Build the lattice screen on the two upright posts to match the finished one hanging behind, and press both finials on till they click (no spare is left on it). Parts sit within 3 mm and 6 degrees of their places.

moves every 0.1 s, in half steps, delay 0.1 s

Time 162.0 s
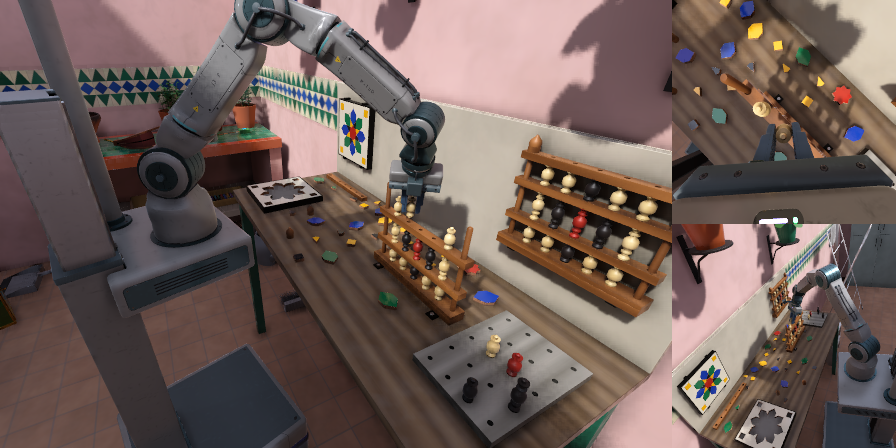C528 R546589438507594534598500479021e468489433

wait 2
R498506500
R498514500500500498500
R500518500
R500514500
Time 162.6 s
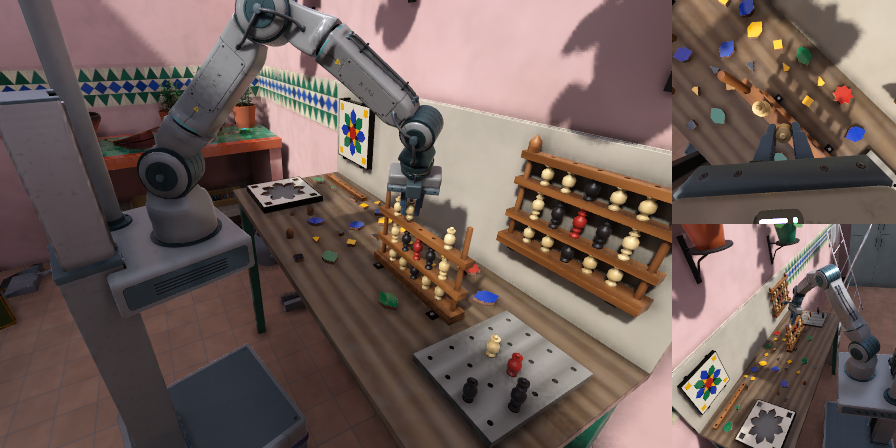C528 R546591438508594534598499479021e468489433

R500512502
R500512502
R500508500
hold
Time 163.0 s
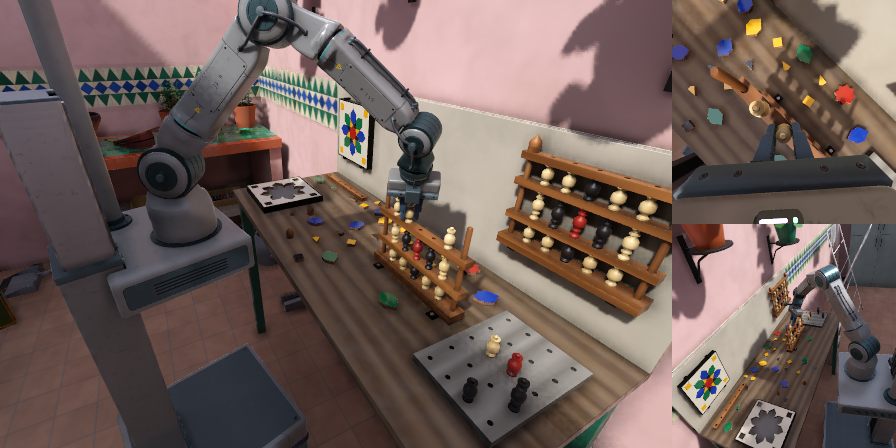C528 R546594438508594534598499479021e470490433

hold
R500502500500500500510
R500502500500500500508
hold
hold
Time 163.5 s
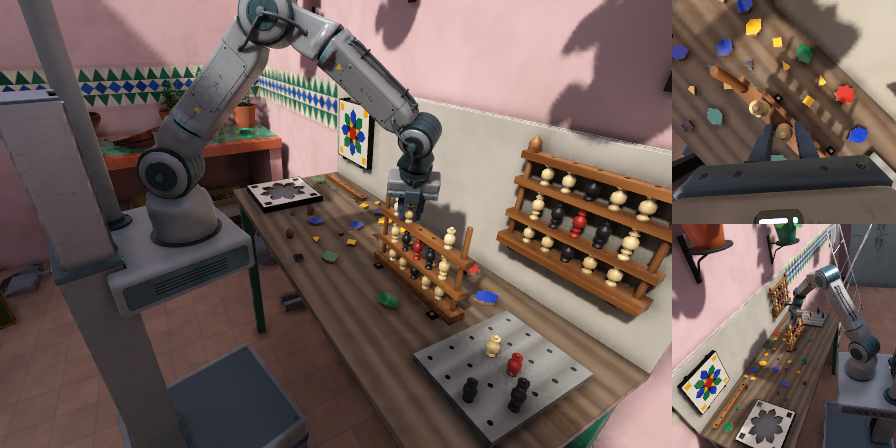C528 R546594438508594534598499479029e470490433

R498498498
R499494487
R496490473
R493482447
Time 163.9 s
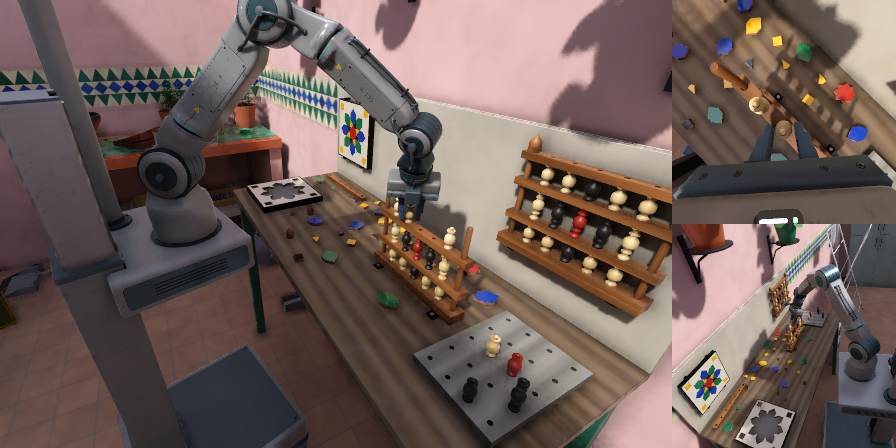C528 R545593436508594534598499479029e469490432

R492480423500502500500
R504494405500516500500
R517514397500530500500
R526526395500534502500
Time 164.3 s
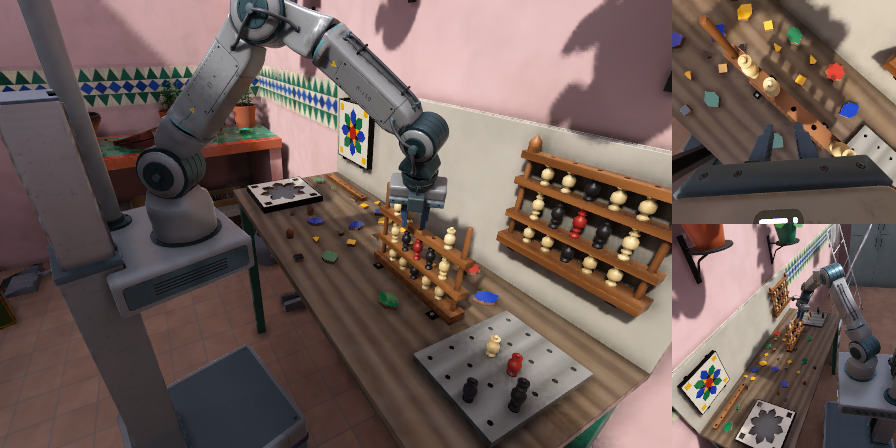C528 R545591419511594533596499471029e469489426

R528528395500534502503
R526530395500536500500
R524530395500536500500e528538463
R522528394500536500500
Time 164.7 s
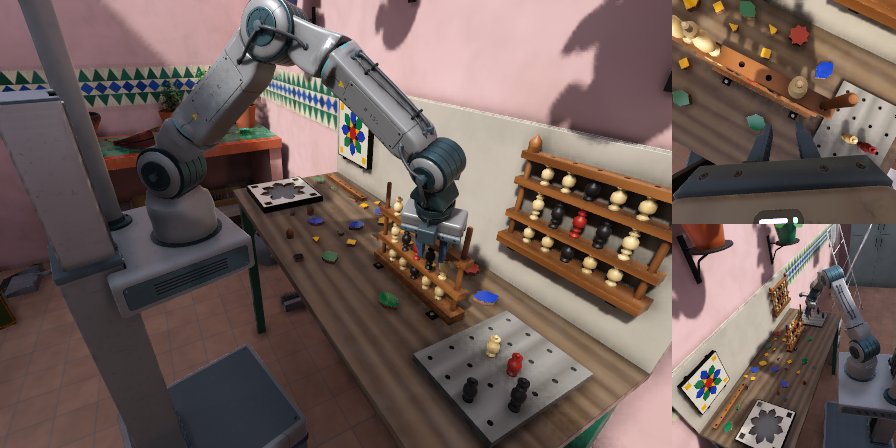C528 R551597396518594529585500447032e474496417

R520528394498536500500
R518530393498536500500
R516530393500536500503
R514530393500536500500
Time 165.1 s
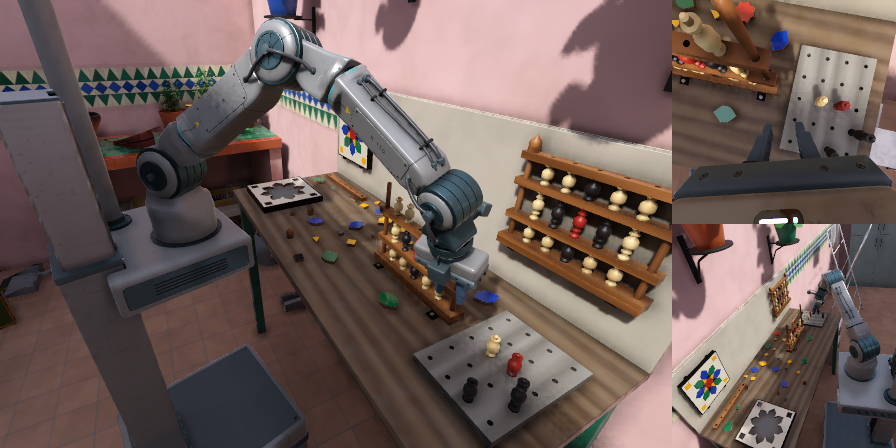C528 R555604373525594524568500427034e480505408

R514528395498534500500
R513528407498528500500
R512528421500520498500
R508522442500512498500
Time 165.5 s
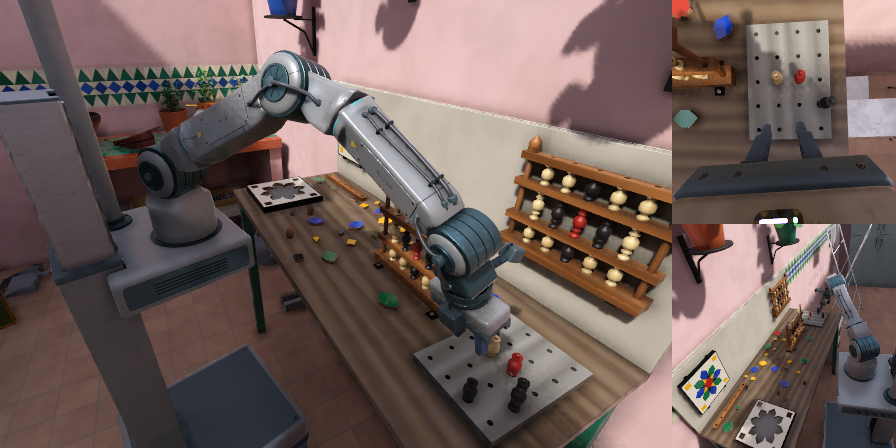C528 R558610351529594517550500413035e483517398

R505516464
R503508484
hold
hold
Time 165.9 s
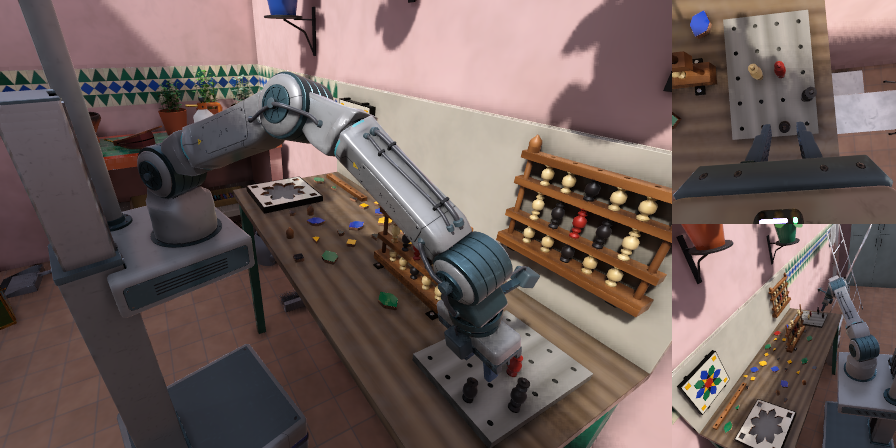C528 R559613344530594516546500411035e484523392

hold
hold
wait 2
R500508500
R500520502
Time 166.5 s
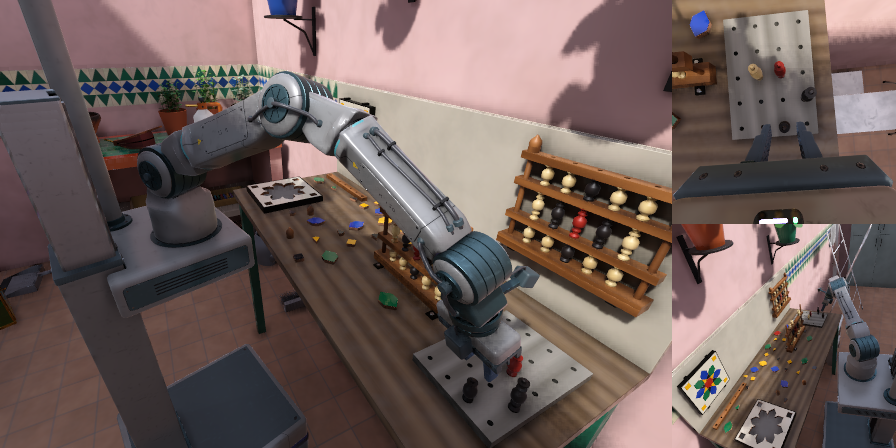C528 R559613344531594516546500411035e484523392

R500538502498500500500
R500552502e514526501
R500560502
R500560500
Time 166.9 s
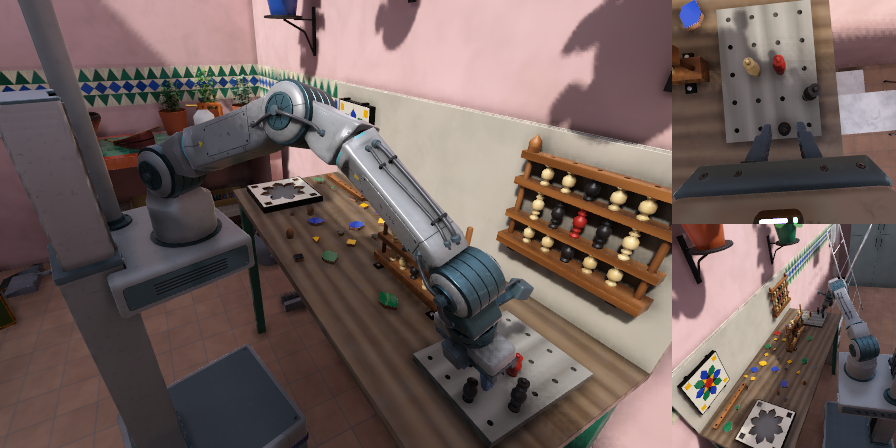C528 R559620345531594516547499412035e486527392

R498544498
R498526500
R500510502
hold
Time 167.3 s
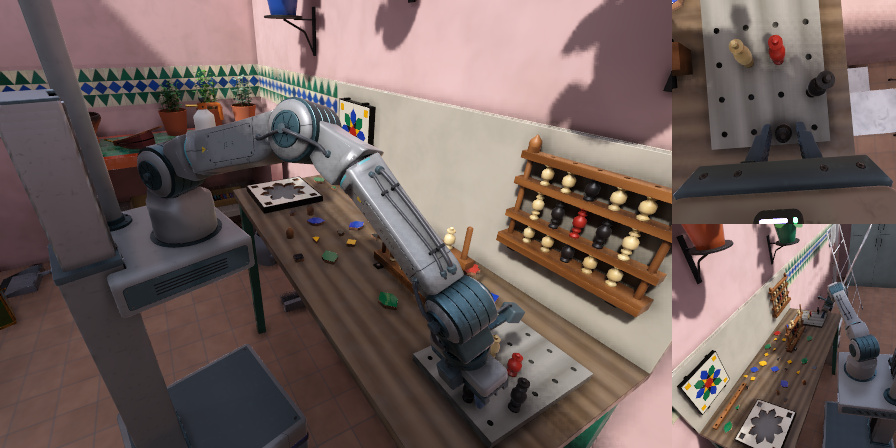C528 R559630345531594515546499411035e487532390

hold
R500500500500500500465
R500500500
hold
